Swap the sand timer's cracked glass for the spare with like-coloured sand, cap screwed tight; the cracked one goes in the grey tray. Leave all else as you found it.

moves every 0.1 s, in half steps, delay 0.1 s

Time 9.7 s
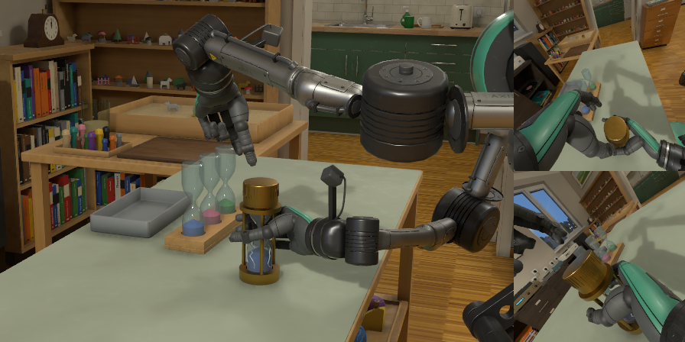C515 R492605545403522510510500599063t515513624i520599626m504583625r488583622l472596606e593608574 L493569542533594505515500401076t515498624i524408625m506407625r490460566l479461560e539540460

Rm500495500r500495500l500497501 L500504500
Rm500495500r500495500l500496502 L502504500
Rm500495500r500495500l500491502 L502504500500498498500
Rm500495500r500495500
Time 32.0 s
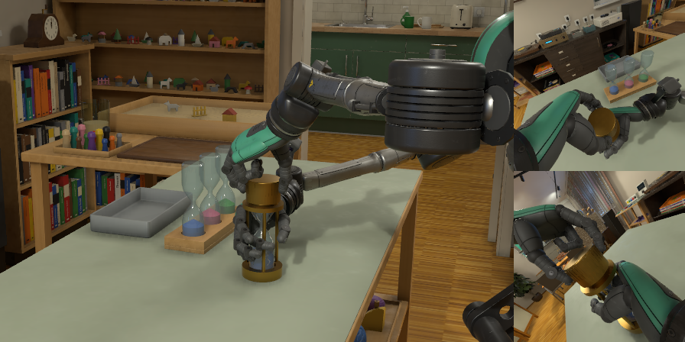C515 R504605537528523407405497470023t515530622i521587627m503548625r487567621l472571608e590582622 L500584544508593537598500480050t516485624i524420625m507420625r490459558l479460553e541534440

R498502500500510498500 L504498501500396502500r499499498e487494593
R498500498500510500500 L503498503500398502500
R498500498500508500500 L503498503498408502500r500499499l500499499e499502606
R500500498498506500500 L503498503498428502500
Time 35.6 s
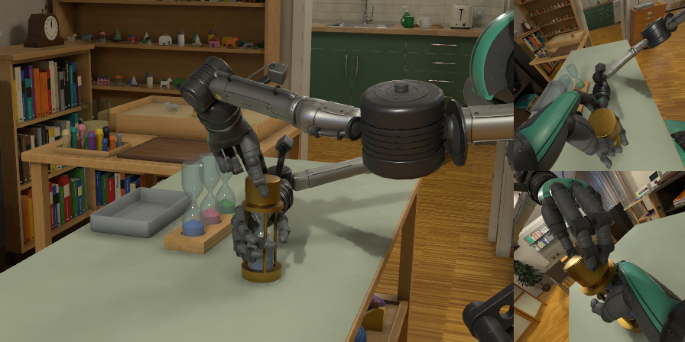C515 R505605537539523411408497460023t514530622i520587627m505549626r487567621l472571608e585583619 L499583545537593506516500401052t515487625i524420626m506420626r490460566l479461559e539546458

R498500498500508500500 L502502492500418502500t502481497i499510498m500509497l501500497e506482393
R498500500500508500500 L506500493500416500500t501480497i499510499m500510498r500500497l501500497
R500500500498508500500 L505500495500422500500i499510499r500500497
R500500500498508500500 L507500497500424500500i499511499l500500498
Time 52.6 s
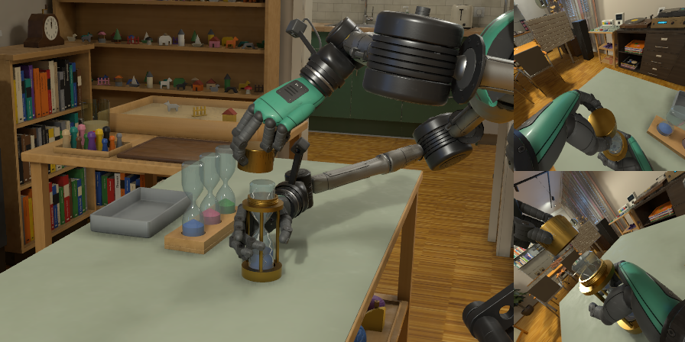C515 R503605538519521404402495479055t515514624i521601626m503567626r487580622l472584610e593582622 L497568537472589536577499564050t515486624i524421625m506421625r490457556l478459551e540525450

R499498506t500482500m501527500r500520500l500515494 L478474452511518507500
R498498508i501504499m500520501 L478474452511518507500
R499496514i500498501m500512500 L478474452511516507500
R497494522 L476474452511516507500
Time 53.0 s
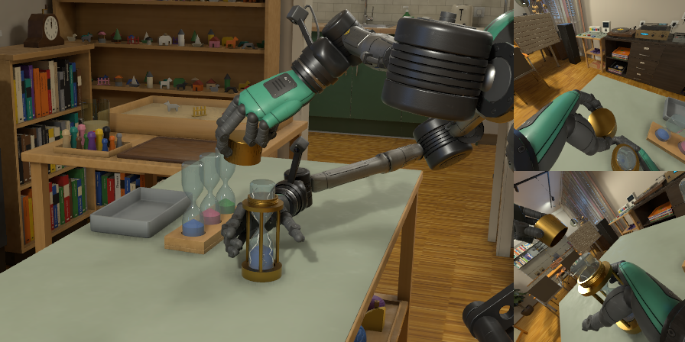C515 R502605539519521404402495479096t515493624i521610623m504597626r487600622l472598606e593582623 L492563528473585546584498554050t515486624i524421625m506421625r490457556l478459551e543526436

R494492534i500498501 L476474454513518507500
R492488545 L478474454513518507500
R489482557 L477476456511516507500
R488478563e506492508 L479478458511514505500
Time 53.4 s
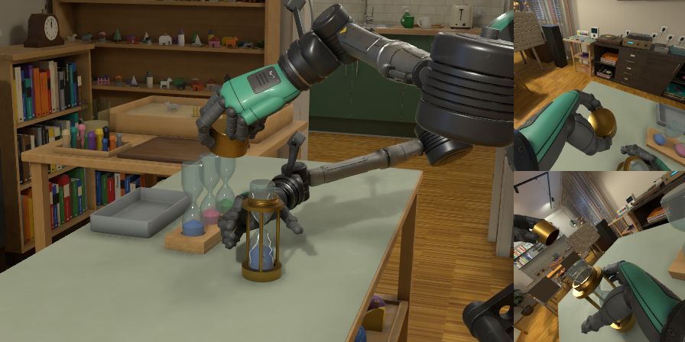C515 R501602548519521404402495479096t515491624i521606624m504602625r487602622l473599605e594580625 L487556517475578557591499541050t515486624i524421625m506421625r490457556l478459551e550530418

R489474557 L483480465509512504500
R491474547 L486482472507510504500
R495480532 L490488479505508503500
R496488516 L493492484503506503500
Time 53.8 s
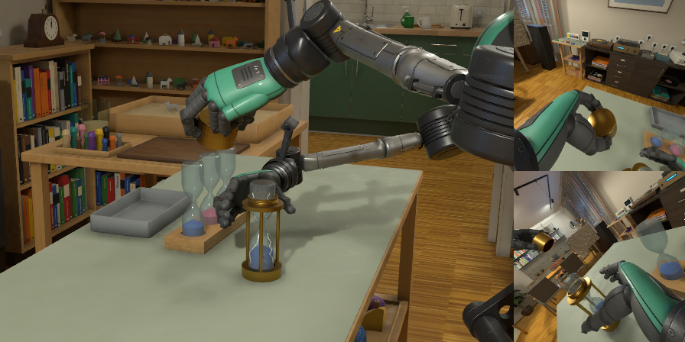C515 R499598559519521404402495479096t515491624i521606624m504602625r487602622l473599605e594578626 L484552511478574564594500533050t515486624i524421625m506421625r490457556l478459551e554531412

R499494504
L498498498
Ri500499500
Ri500498501
Ri500497501
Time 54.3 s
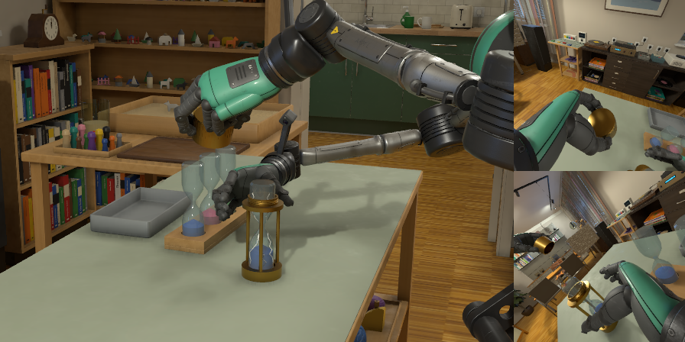C515 R498596561519521404402495479096t515491624i521605624m504602625r487602622l473599605e594577627 L483551509479573565595500530050t515486624i524421625m506421625r490457556l478459551e556532410

Ri500497501
L502498500
R502500498
hold
L502498498
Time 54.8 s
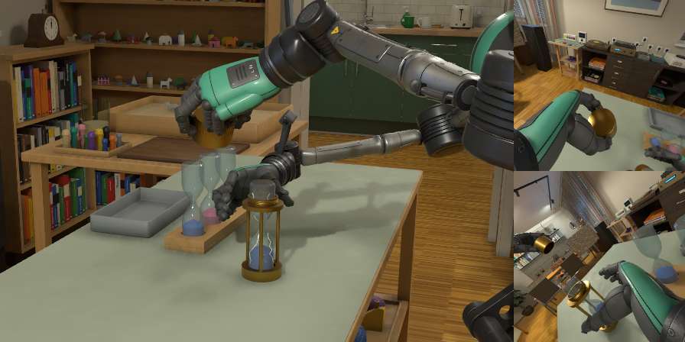C515 R498596560519521404402495479096t515491624i521602625m504602625r487602622l472599605e594577627 L483551509479573565595500531050t515486624i524421625m506421625r490457556l478459551e556532410

hold
hold
L500498500
Rt500499500i501501500m500501500r500493500l500501500
Rt500498500i501503500m501502500r501464494l501482505
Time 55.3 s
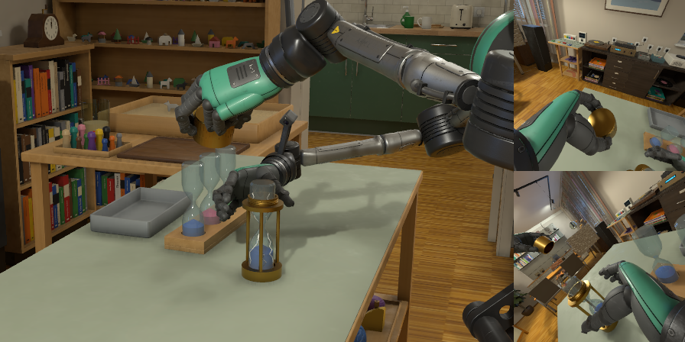C515 R498596560519521404402495479096t515491624i521602625m504602625r487602622l472599605e594577627 L483551509479573565595500531050t515486624i524421625m506421625r490457556l478459551e556532410

Rt500497499i502503499m502503500r502444472l505451495
Rt500497499m502503500r503449448l507440469
Rr502473455l505460451
Ri501503499r501493475l502487462
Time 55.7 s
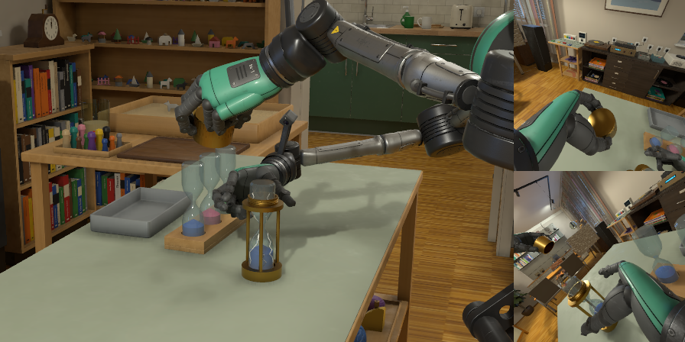C515 R498596560519521404402495479096t515488623i523603625m506605626r490540576l479538579e594577627 L483551509479573565595500531050t515486624i524421625m506421625r490457556l478459551e556532410

Rm500501500l500501482
Rr500500498l501501497
Rr500500498l501500498
Rr500500498l500500498
R498494498504498501500t500510502i500494501m500495500r500501497 Lt503480497i499510499
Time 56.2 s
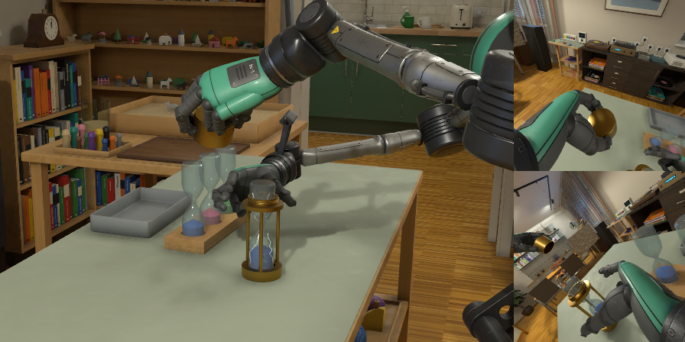C515 R498596560519521404402495479096t515488623i524605625m506606626r490540569l479538561e594577627 L483551509479573565595500531050t515486624i524421625m506421625r490457556l478459551e556532410

R497486495509492504500t500516502i500488501m500489500
R494474492517482508500t500515501i500489500m500489500
R488464489526476512500t500511500m500489500
R487454485531470515500t500502500i500494499m500490500
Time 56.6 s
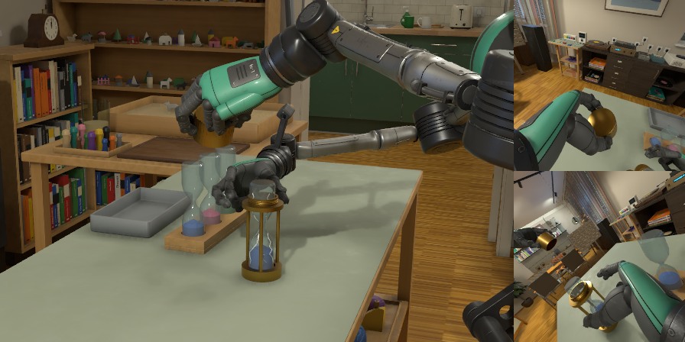C515 R498594559525528407404493472079t515502625i524593626m506597626r490540567l478539560e591575627 L483551509479573565595500531050t516486624i524421625m506421625r490457556l478459551e556532410

R487450483535466516500t500503500m500495500
R487448483537466519500t500501500i500499500m501500500
R488448481537466519500t500507500i500499501m500500499r500500499l500501499
R488452481535466516500t500500499i500499500m500498500l500501500
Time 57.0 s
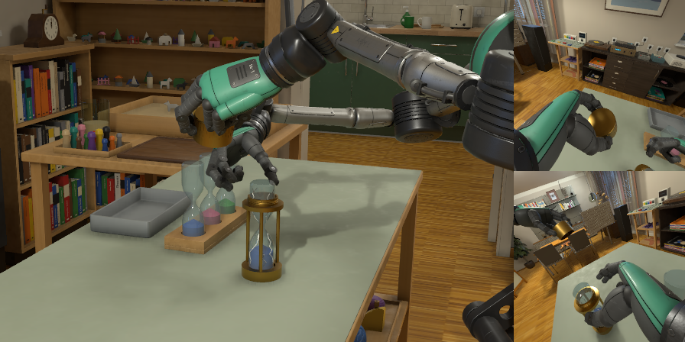C515 R496583556542557429417492445068t515506625i524589625m506590626r490540567l478539560e574568623 L483551509479573565595500531050t516486624i524421625m506421625r490457556l478459551e556532410

R490456481533470516500t500502500i500497500
R493464486526476512500t501509500i500493500m500494500r500500497l501500498 Lt500480497
R496474491519484508500t500499500i500499500m500499500r500499500l501500500
R497484493511490507500i500501500r500500501
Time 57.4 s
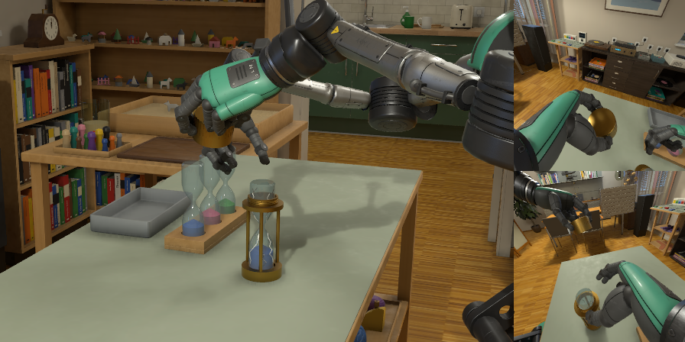C515 R494576553547574453430499428058t515512625i524584626m506585625r490540565l479539558e563561617 L483551509479573565595500531050t516486624i524421625m506421625r490457556l478459551e556532410

hold
hold
hold
hold
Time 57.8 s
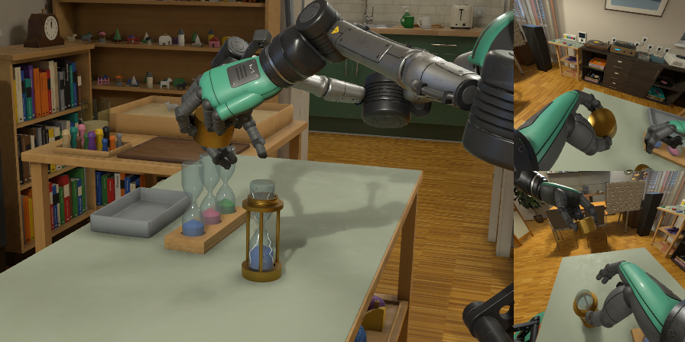C515 R493574553547577457433500426064t515507624i524587626m506587625r490540566l479539559e562561617 L483551509479573565595500531050t515486624i524421625m506421625r490457556l478459551e556532410

R508510492t500505500i500496500m500495500
R516522483e512506509
R523532479t500505500i500496500m500495500
R526538477t500504500i500495500m500495500
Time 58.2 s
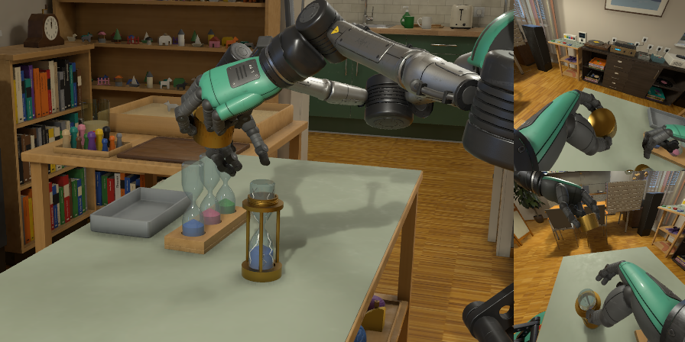C515 R496579550547577457433500426056t515512624i524583626m506582625r490540566l479539559e565562618 L483551509479573565595500531050t515486624i524421625m506421625r490457556l478459551e556532410

R524536477t500504500i500495500m500495500
R520530482t500504500i500495500m500495500
R513520489t500504500i500495500m500495500
R508510494t500504500i500494500m500495500
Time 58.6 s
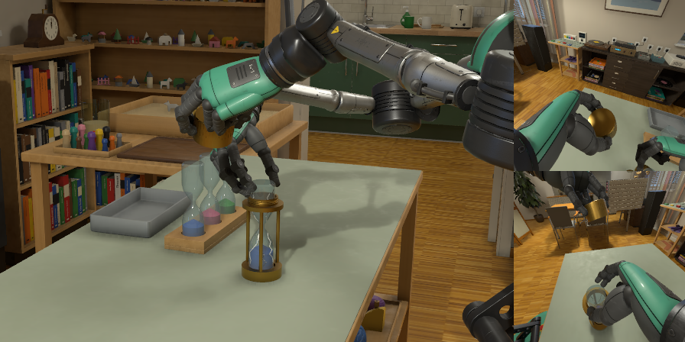C515 R500585546547577457433500426047t515515624i524578626m506577625r490540566l479539559e567565619 L483551509479573565595500531050t515486624i524421625m506421625r490457556l478459551e556532410

Rt500504500i500494500m500495500
Rt500504500i500494500m500495500
Rt500504500i500494500m500500499
Rt500499500i500494500m500501500
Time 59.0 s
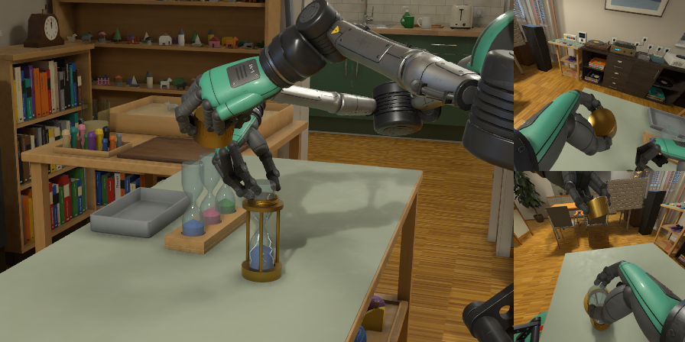C515 R501586546547577457432500426038t515519624i524571626m506573626r490540566l479539559e568565620 L483551509479573565595500531050t515486624i524421625m506421625r490457556l478459551e556532410

Rt500504499i500498499m500497499
Rt501513497i499495498m500493498r500500498l500500498
Rt502522495i499492497m500489497r500500497
R500490500t502522495i499489497m499489497l501500497
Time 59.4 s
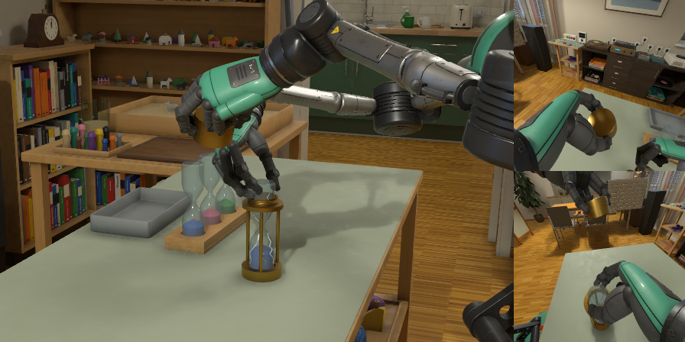C515 R501586546547577457432500426035t515521624i524569625m507572625r490540565l479539558e568565620 L483551509479573565595500531050t515486624i524421625m506421625r490457556l478459551e556532410

R502476500r500500497
R502454500t502518496i499490498r500500497l501501498
R500436500t501514498i499493499m500492498l500500498
R500420500t501515497r500500497l500500498
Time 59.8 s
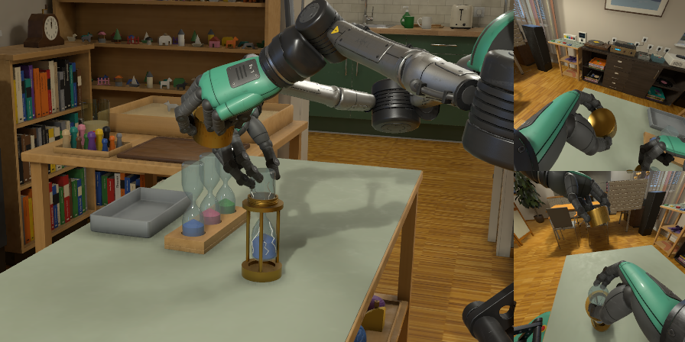C515 R501577546547577457432500426034t515521624i524568625m506571625r490540561l479540555e567563620 L483551509479573565595500531050t515486624i524421625m506421625r490457556l478459551e556532410

R500410500t501518496i498492498m500491497l500500498e482466498
R500406500t501520495i498491497m500490497r500501497l500501498e480462498
R500408500t502521495i499490497r500501497l500501498
R497412505500502500500l500501498
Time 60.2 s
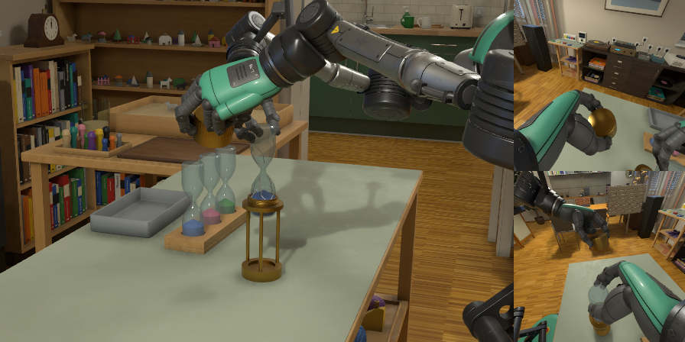C515 R501560546547577457432500426034t515521624i523568625m506571625r490541559l478540553e563557619 L483551509479573565595500531050t515486624i524421625m506421625r490457556l478459551e556532410

R487414513504504501500r500501498
R465434537509512504500
R443458563515520507500
R432472575520526511500t501521495r500501499l500501499
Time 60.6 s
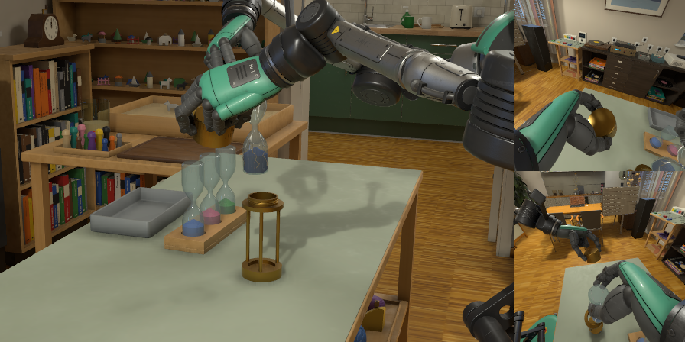C515 R495544552542580458428502431034t515521624i524568625m506571625r490542557l478541551e559549617 L483551509479573565595500531050t515486624i524421625m506421625r490457556l478459551e556532410

R428476576524530512500
R428478576526534512500
R429480576528538514500
R429486576529538515500 Lt503480497
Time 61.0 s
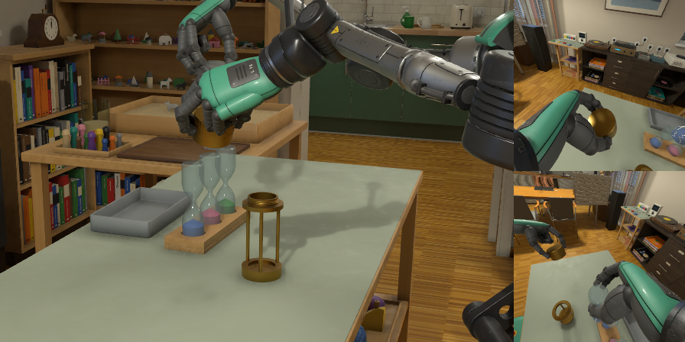C515 R477539571524591466412506454034t515521624i524568625m506571625r490542556l478542551e555538615 L483551509479573565595500531050t515486624i524421625m506421625r490457556l478459551e556532410

R429494576529536515500e497464493
R434516573528534514500
R441540573526532514500
R450564569522528511500
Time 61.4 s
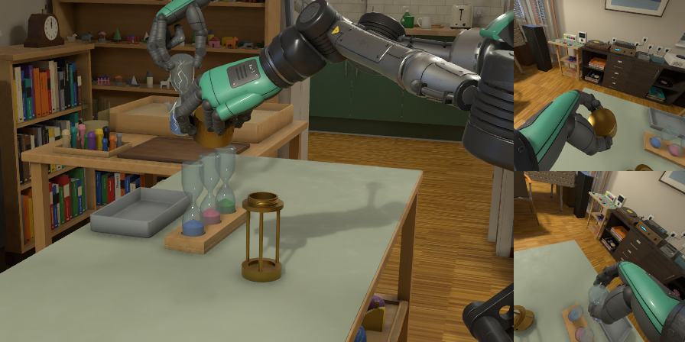C515 R462543587508598480402504478034t515521624i524568625m506571625r490542556l478542551e555534614 L483551509479573565595500531050t516486624i524421625m506421625r490457556l478459551e556532410

R457578564520524511500
R460582561518522510500
R460584559518522510500 Lt500480497
R458584558518522510500
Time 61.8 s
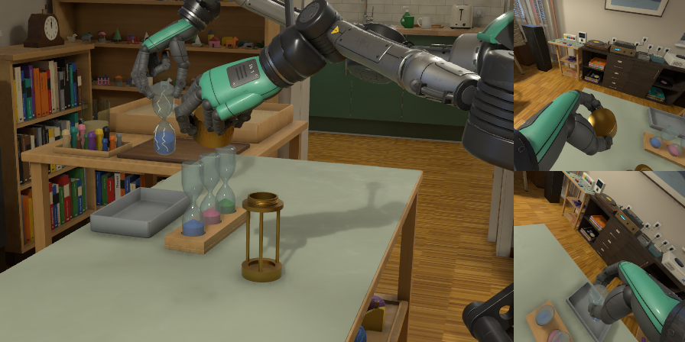C515 R452560601499600492400499496034t515521624i524568625m506571625r490542556l478542551e556540615 L483551509479573565595500531050t516486624i524421625m506421625r490457556l478459551e556532410

R461582557519522508500
R461580555519522508500
R464574551516520510500
R472560541513516507500
